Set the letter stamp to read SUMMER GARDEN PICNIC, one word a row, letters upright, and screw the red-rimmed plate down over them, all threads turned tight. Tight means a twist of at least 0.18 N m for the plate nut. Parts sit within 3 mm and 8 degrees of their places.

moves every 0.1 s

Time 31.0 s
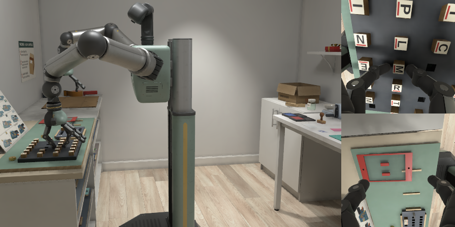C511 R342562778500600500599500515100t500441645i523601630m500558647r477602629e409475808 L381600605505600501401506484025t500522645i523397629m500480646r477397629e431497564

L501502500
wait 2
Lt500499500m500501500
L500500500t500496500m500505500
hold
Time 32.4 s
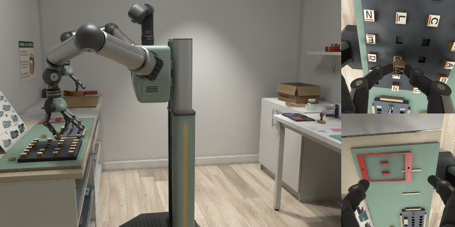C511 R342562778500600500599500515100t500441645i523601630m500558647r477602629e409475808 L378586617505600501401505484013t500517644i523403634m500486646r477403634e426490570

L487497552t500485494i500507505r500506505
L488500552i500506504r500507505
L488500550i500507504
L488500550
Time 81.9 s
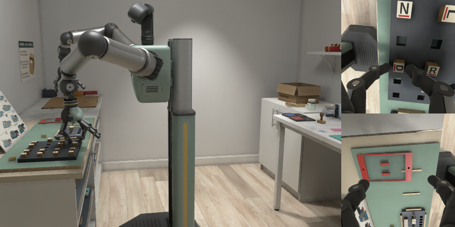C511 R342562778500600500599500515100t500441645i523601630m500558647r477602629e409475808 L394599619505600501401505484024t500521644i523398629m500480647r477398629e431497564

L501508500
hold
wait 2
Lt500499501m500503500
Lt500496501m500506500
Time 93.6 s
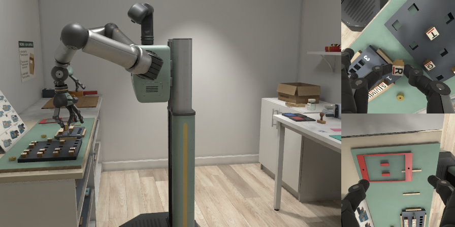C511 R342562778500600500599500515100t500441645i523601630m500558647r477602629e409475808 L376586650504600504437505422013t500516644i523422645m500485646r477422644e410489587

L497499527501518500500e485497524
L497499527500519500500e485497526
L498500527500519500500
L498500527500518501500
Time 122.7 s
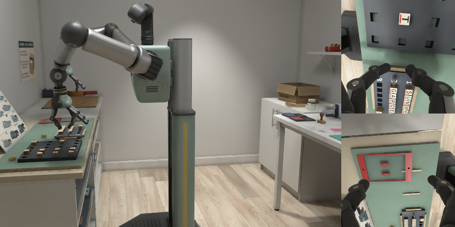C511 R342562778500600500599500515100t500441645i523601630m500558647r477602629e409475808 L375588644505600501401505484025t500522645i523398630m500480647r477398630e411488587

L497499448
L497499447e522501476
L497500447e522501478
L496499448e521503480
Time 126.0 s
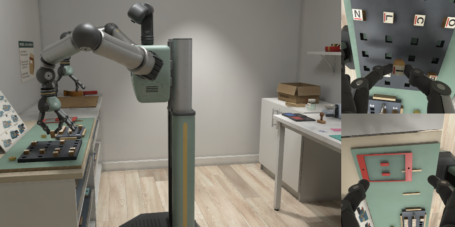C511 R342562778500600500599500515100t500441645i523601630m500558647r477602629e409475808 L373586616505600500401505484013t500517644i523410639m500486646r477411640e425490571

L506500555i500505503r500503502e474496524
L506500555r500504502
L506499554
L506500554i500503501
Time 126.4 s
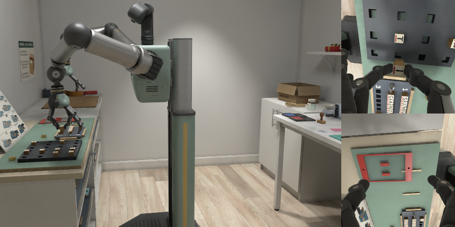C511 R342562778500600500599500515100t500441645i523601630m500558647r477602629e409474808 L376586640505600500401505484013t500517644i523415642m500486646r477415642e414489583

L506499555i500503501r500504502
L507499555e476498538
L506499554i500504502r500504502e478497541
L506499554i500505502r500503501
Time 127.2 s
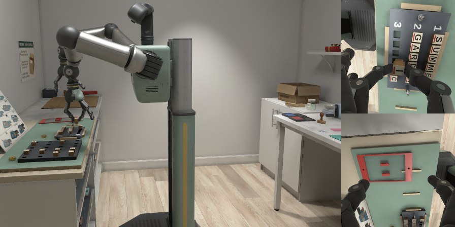C511 R342562778500600500599500515100t500441645i523601630m500558647r477602629e409475808 L380587687506600500401506484013t500517644i523422645m500486646r477422645e396490618

L504511531
L503515520
L502516510e496507513
L501514502e497507506
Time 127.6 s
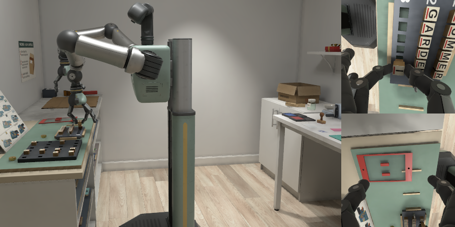C511 R342562778500600500599500515100t500441645i523601630m500558647r477602629e409475808 L381593695506600500401506484013t500517644i523422645m500486646r477422645e393493628

L501508499500500501500
hold
hold
hold
hold
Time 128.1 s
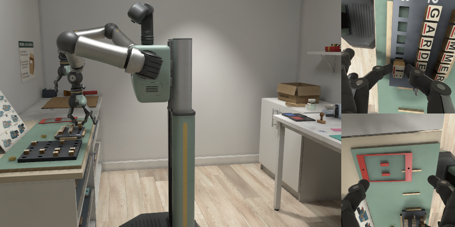C511 R342562778500600500599500515100t500441645i523601630m500558647r477602629e409474808 L381595695505600500401505484013t500517644i523422645m500486646r477422645e393495628

L502501499
L502502500
L502503500
L501502499
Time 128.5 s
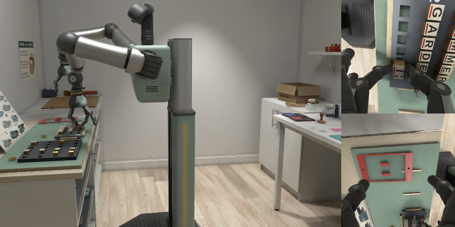C511 R342562778500600500599500515100t500441645i523601630m500558647r477602629e409475808 L381596695505600500401505484013t500517644i523422645m500486646r477422645e393495628

L501502499
L501503499
L501504499
L501504499
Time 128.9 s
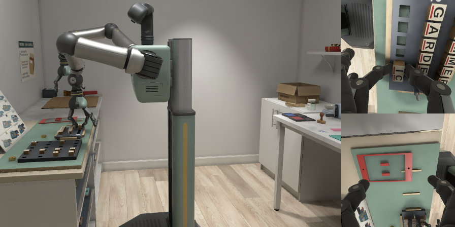C511 R342562778500600500599500515100t500441645i523601630m500558647r477602629e409474808 L381598695505600500401505484013t500517644i523422645m500486646r477422645e392496628

L501504500
L501504500
L502503499
L501502499
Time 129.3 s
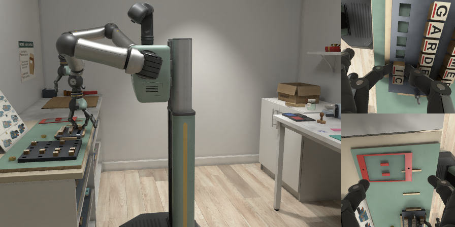C511 R342562778500600500599500515100t500441645i523601630m500558647r477602629e409474808 L381599695505600500401505484013t500517644i523422645m500486646r477422645e392498629

hold
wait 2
Lt500492497m500512496
L501498499t500499500m500501500
Lt500501500m500499500
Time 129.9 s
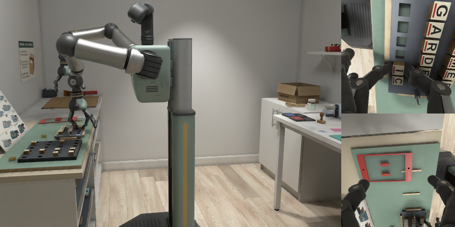C511 R342562778500600500599500515100t500441645i523601630m500558647r477602629e409474808 L381600695505600500401505484015t500517644i523422645m500485647r477422645e392498629

Lt500501500
L502498499t500501500m500500499
L502496499t500501499m500500499
L501490500t500503499m500497499
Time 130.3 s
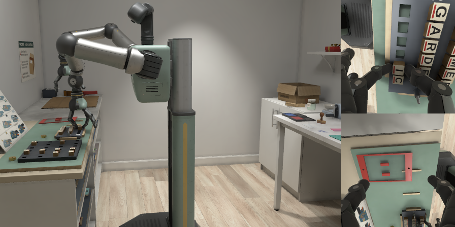C511 R342562778500600500599500515100t500441645i523601630m500558647r477602629e409474808 L381599695505600500401505484018t500519645i523422645m500484646r477422645e392497628

L501483498500499500500t500504500
L503478487500493500500t500503500m500498500
L505477475500487500500t500501501i500488494m500498501r500488494
L507483466500483500500i500486492r500483491
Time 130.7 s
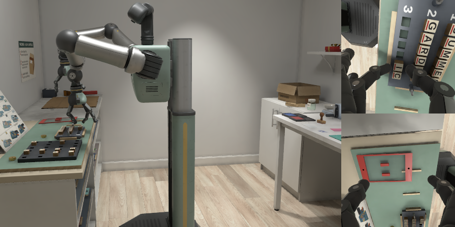C511 R342562778500600500599500515100t500441645i523601630m500558647r477602629e409474808 L382590690505600501404505474023t500522644i523420644m500481646r477420644e394493622

L509491460500481500500i500483490r500481488e513489462
L509497458500481500500i500485490m500499500e516487463
L509499457500481500500i500489492r500492493e517492462
L509499457500482500500i500493495
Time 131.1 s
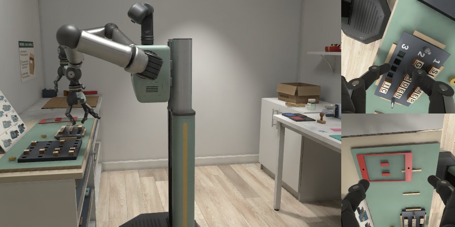C511 R342562778500600500599500515100t500441645i523601630m500558647r477602629e409475808 L385588672504600503415505448025t500522645i523400632m500480647r477404635e401489604

L508499458500482500500
L508500458500481500500i500498498r500495495
L509499458499481500500r500497498
L509499458499482500500
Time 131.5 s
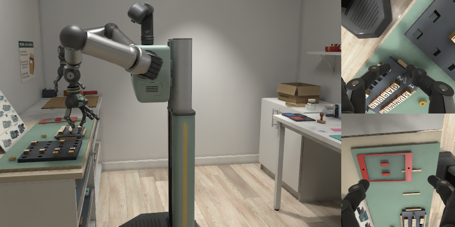C511 R342562778500600500599500515100t500441645i523601630m500558647r477602629e409475808 L388588654503600504433505426025t500522645i523398630m500479647r477402633e410491587

L508499458500482500500r500496496e528503467
L509500458500481500500
L509499458500481500500
L509499458499481500500
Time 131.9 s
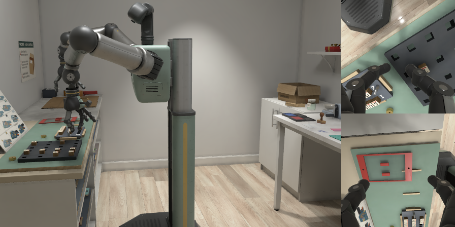C511 R342562778500600500599500515100t500441645i523601630m500558647r477602629e409475808 L391588635502600505456505410025t500522645i523398629m500479647r477398630e424493571

L508499459499482500500
L508500458500482500500
L508500458500481500500e536508478
L508500458499481500500
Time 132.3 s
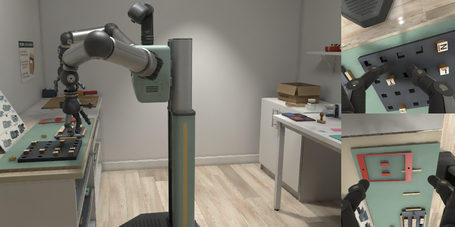C511 R342562778500600500599500515100t500441645i523601630m500558647r477602629e409475808 L395588617501600505483506402025t500522645i523398629m500479647r477398629e439498560

L508501460499482500500
L509505461499482500500
L508510465499483500500
L505517476500488500500
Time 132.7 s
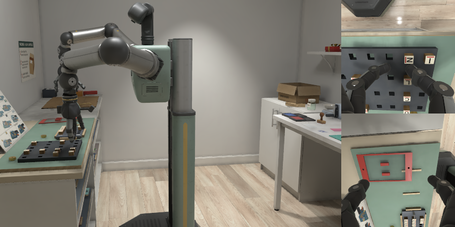C511 R342562778500600500599500515100t500441645i523601630m500558647r477602629e409475808 L397591600500600505510505401025t500522645i523398629m500479647r477398629e453504553

L503521487500493500500
L501519495
L501515499
L501508501
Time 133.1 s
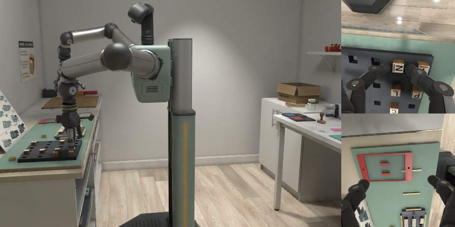C511 R342562778500600500599500515100t500441645i523601630m500558647r477602629e409475808 L398599597500600505516505401025t500522645i523398629m500479647r477398629e455508552

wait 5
L501499501
hold
hold
hold
L501500500t500496500m500503500
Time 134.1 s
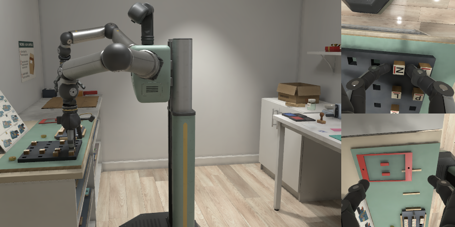C511 R342562778500600500599500515100t500441645i523601630m500558647r477602629e409475808 L398600597499600505516505401025t500522645i523398629m500479647r477398629e454508552

L501501500t500495500m500505500
Lt500495500
L501498500t500495500m500505500
L500491500t500499500m500505500
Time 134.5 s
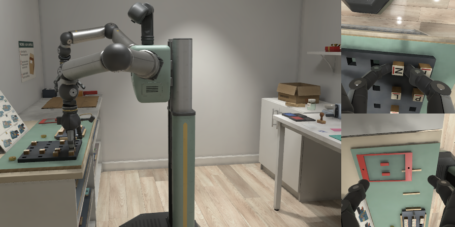C511 R342562778500600500599500515100t500441645i523601630m500558647r477602629e409475808 L398600597499600505516505401017t500518645i523398629m500483647r477398629e454508552

L500482501t500495498i500501501m500509497r500501501
L500474506500504500500t500489495i500506505m500517492r500504504e497487503
L499470513500510500500t500483492m500523488r500506505
L496475524500515500500t500484493i500506505m500522489r500506505e481478510
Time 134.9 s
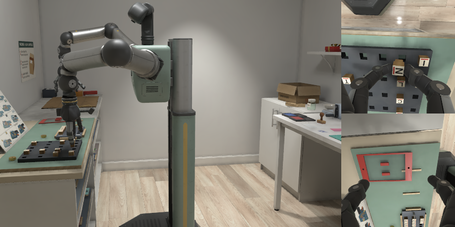C511 R342562778500600500599500515100t500441645i523601630m500558647r477602629e409475808 L397590600499600505509505401014t500517645i523402633m500485646r477400632e454504553

L495485533500517500500t500484493i500506505m500523489r500506505e473473515
L494492538500518500500i500506505r500506505
L494497539500519500500i500507505r500507505
L494499539500519500500
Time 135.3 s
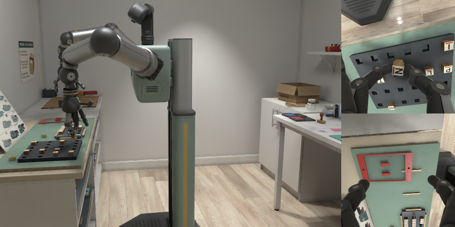C511 R342562778500600500599500515100t500441645i523601630m500558647r477602629e409475808 L395586615501600504482504402013t500516644i523408638m500486646r477407638e441494560

L493499539501519500500
L494500539501519500500i500503502r500505503e466489525
L494500539500519500500e466488528
L494499539500519500500i500503502r500505503e467490530
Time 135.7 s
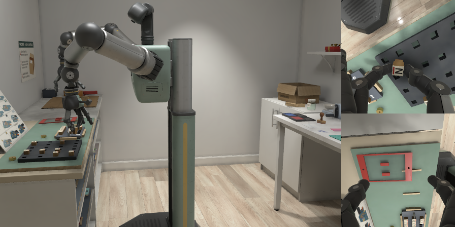C511 R342562778500600500599500515100t500441645i523601630m500558647r477602629e409475808 L392586632502600504454504411013t500516644i523412641m500486646r477413641e426489571

L494499539501519500500e469494531
L494499540501519500500i500500499r500503501e470494533
L494500538501518500500
L493500539501519500500i500501500r500502501
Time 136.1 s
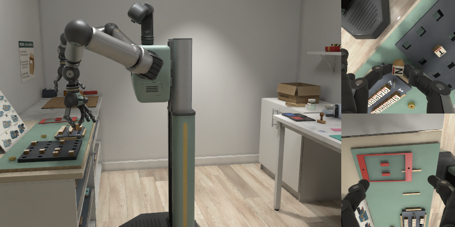C511 R342562778500600500599500515100t500441645i523601630m500558647r477602629e409474808 L389586650504600503431505427013t500516644i523414642m500486646r477418643e414486585

L493500539500519500500i500505503r500504502
L494499539500519500500i500507503
L494499539501519500500e482494538
L494499539501519501500e484495538
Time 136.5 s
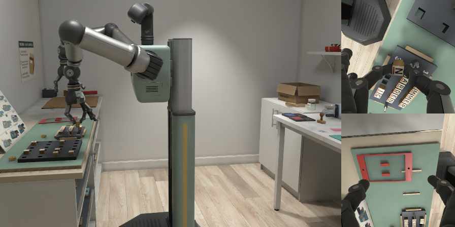C511 R342562778500600500599500515100t500441645i523601630m500558647r477602629e409475808 L386586667505600502414505450013t500516644i523421644m500486646r477421645e404484601

L494500538501519501500i500502501r500502500e485498539
L494502537501519500500
L494505535500518500500
L496511528500513500500e488513530
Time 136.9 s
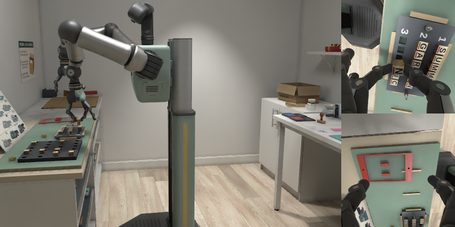C511 R342562778500600500599500515100t500441645i523601630m500558647r477602629e409474808 L383587684505600501403505476013t500516644i523422645m500486646r477423645e398484618

L498516520501508500500
L499517510501504501500
L500514502
hold
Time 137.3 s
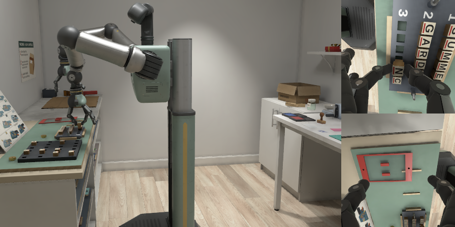C511 R342562778500600500599500515100t500441645i523601630m500558647r477602629e409475808 L382594689505600501401505484013t500516644i523422645m500486646r477423645e395490624

L502502499500500500500
hold
hold
hold
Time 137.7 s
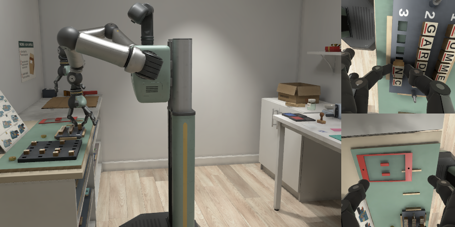C511 R342562778500600500599500515100t500441645i523601630m500558647r477602629e409475808 L382595689505600501401505484013t500516644i523422645m500486646r477423645e395490624

hold
L501499498
L501499497
hold
hold
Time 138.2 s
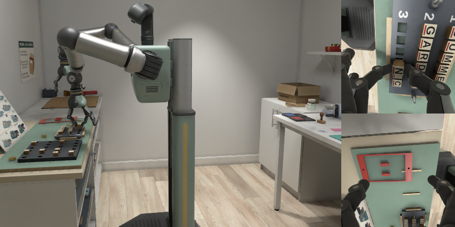C511 R342562778500600500599500515100t500441645i523601630m500558647r477602629e409475808 L382595689505600501401505484013t500516644i523422645m500486646r477423645e395490624

hold
L501500500
L501501500500500499500
L501502499501500498500
L501502499
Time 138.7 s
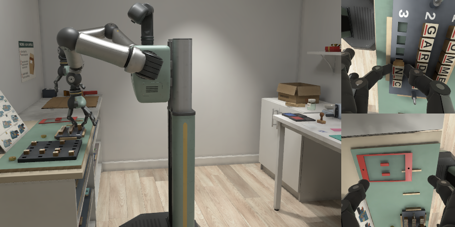C511 R342562778500600500599500515100t500441645i523601630m500558647r477602629e409475808 L382596689507600501402507484013t500516644i523422645m500486646r477423645e395491624

L501502499
L501503499
L502503499
L501504499
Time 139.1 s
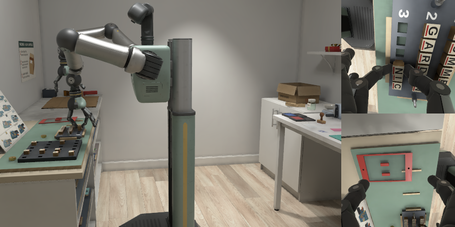C511 R342562778500600500599500515100t500441645i523601630m500558647r477602629e409475808 L382597689507600501402507484013t500516644i523422645m500486646r477423645e394492624

L501505499
L501505500
L501504500
L501502499
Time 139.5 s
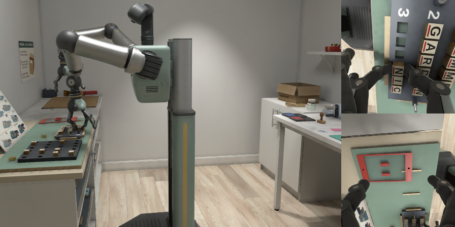C511 R342562778500600500599500515100t500441645i523601630m500558647r477602629e409475808 L382599689507600501402507484013t500516644i523422645m500486646r477423645e394494624

L501501499
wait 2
Lt500488496m500518493
L502499499t500496499m500506498
Lt500501500m500499500
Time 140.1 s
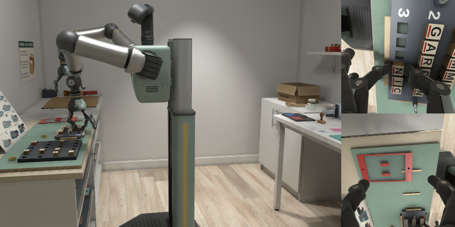C511 R342562778500600500599500515100t500441645i523601630m500558647r477602629e409475808 L382599689507600501402507484015t500517645i523422645m500485647r477423645e394494624

L501499499
L501498500t500501500
L501497500m500500499
L501490499t500503500i500497499m500497500r500497499
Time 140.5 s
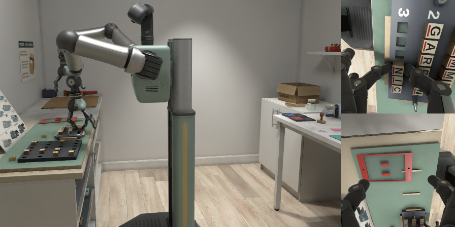C511 R342562778500600500599500515100t500441645i523601630m500558647r477602629e409475808 L382599689507600501402507484018t500518645i523422645m500483646r477423645e394493624

L501482497t500504500
L500477486m500497500
L498477473t500502500i500489494r500489494
L496483460i500486492r500484491
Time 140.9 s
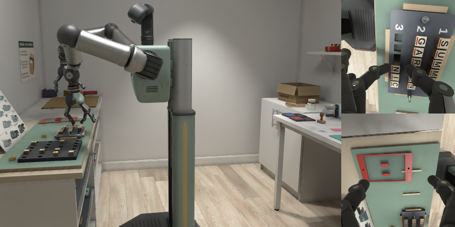C511 R342562778500600500599500515100t500441645i523601630m500558647r477602629e409475808 L381589681506600502401506484024t500522645i523415642m500480646r477416642e397488617

L494492451i500483489r500484490e515491463
L494497446499500500500r500487491
L494498446i500494495r500491493
L495500446i500495496
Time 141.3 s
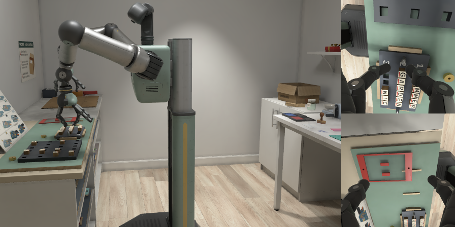C511 R342562778500600500599500515100t500441645i523601630m500558647r477602629e409475808 L378588659506600501401506484025t500522645i523402633m500480646r477400631e404485600

L494500446
L494499446
L494499446i500496497r500499499e522500470
L494499447500500501500e522499474
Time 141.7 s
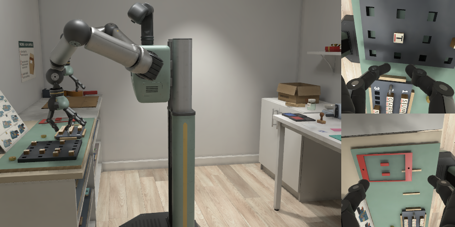C511 R342562778500600500599500515100t500441645i523601630m500558647r477602629e409475808 L374588635506600501401506484025t500522645i523399630m500480646r477398630e414486585

L494499447
L494499446
L494500447
L494500449
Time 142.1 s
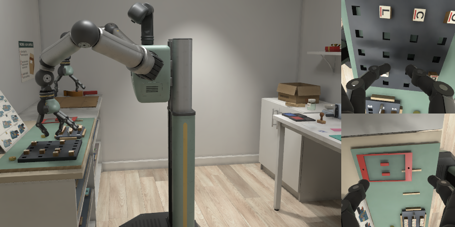C511 R342562778500600500599500515100t500441645i523601630m500558647r477602629e409475808 L371589612505600501401506484025t500522645i523397629m500480646r477398629e423487574

L494501450e513503488
L495505456e509506490
L496511464e505515490
L498518476e500517493
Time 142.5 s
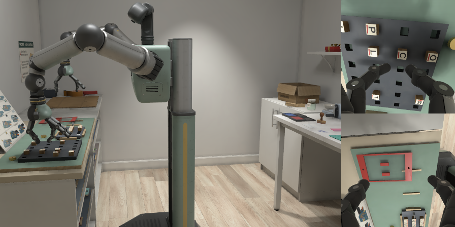C511 R342562778500600500599500515100t500441645i523601630m500558647r477602629e409475808 L369592594505600501401505484025t500522645i523397629m500480646r477398629e428491568

L499521487e497515496
L500518496e496512498
L501514500e496511499
L501507500e496509500
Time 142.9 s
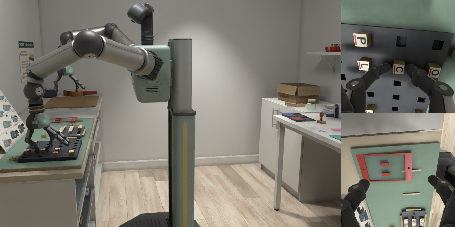C511 R342562778500600500599500515100t500441645i523601630m500558647r477602629e409475808 L368600592505600501401505484025t500522645i523397629m500480646r477398629e427497567

L501502500e498504500
Le498501501
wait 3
L501499501
hold
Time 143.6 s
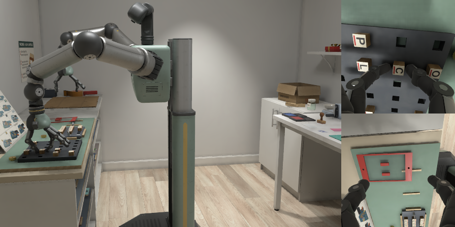C511 R342562778500600500599500515100t500441645i523601630m500558647r477602629e409475808 L368600592505600501401505484025t500522645i523397629m500480646r477398629e427498567

L501499501
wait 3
L501500500t500496500m500503500
Lt500495500m500504500
L500500500t500495500m500504500
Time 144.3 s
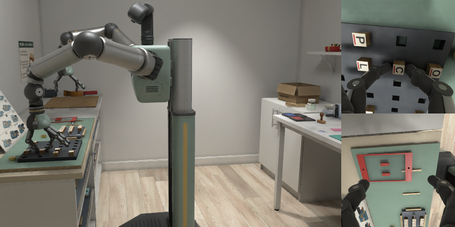C511 R342562778500600500599500515100t500441645i523601630m500558647r477602629e409475808 L368600592505600501401505484021t500520645i523397629m500482646r477398629e427498567

L501499500t500495500m500504500
L501492500t500495500m500504500
L501483500t500497498i500501501m500505498r500501501
L502474505t500491496i500505504m500514494r500504504
